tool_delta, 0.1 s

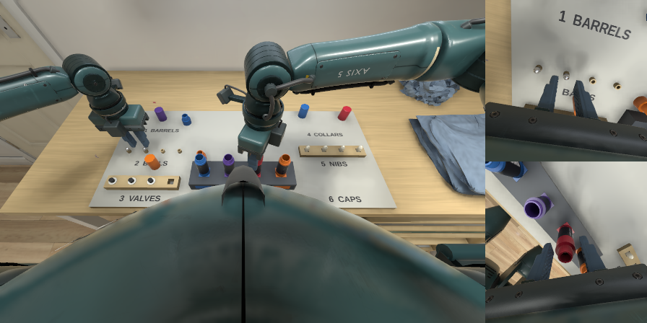R 34 361 246, 0 100 0, 41 0 91, 43. L -298 420 336, 0 100 1, 100 0 1, 26. Base. Head 0 57. Camera 481, 0 84 54, 100 0 0

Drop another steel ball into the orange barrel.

R501500500500500476462 L500500500 B500500500
